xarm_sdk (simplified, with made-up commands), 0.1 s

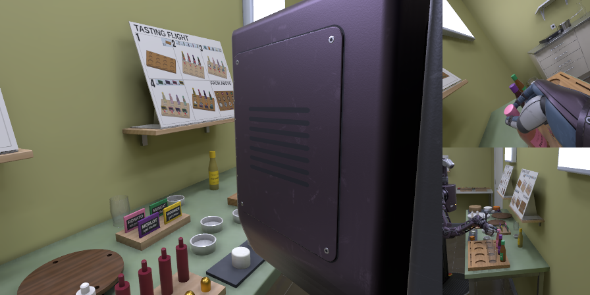R 635 -338 994, 96 5 -26, 5 -100 -1, 8, tips 12 24 105, 13 51 105, 6 38 53, -8 36 47, -18 35 43. Base. Camera -114 217 1178, 87 -47 -18, -48 -87 -4
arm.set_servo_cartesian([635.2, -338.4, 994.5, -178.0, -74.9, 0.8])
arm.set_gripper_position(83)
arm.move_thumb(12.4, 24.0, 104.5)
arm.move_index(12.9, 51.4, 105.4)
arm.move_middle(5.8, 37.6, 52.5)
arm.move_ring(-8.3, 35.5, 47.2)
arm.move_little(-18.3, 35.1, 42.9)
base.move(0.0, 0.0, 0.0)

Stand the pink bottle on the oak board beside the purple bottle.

arm.set_servo_cartesian([634.9, -338.4, 993.7, -177.9, -75.0, 0.7])
arm.set_gripper_position(0)
arm.move_thumb(15.4, 40.0, 99.5)
arm.move_index(15.9, 36.4, 99.4)
arm.move_middle(5.8, 37.1, 53.2)
arm.move_ring(-8.4, 34.8, 47.7)
arm.move_little(-18.0, 35.1, 42.8)
base.move(0.0, 0.1, 0.0)
